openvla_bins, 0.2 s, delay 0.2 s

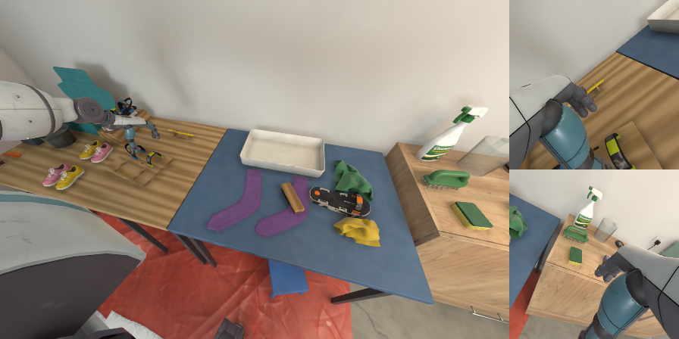R 698 241 226, 0 66 75, 48 -66 58, 119, tips 21 -14 152, 30 130 154, 6 130 155. L -518 -130 812, 0 66 75, -41 69 -60, 92, tips 22 -2 153, 34 -114 155, 9 -114 154. Base. Head 29 49. Camera 660, 0 -66 -75

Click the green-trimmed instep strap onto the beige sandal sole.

128 128 128 128 128 128 255 128 128 128 128 128 128 128 128 128 128 128 128 128 128 128 198 128 128 128 128 128 128 128 128 128 128 128 128 128 128
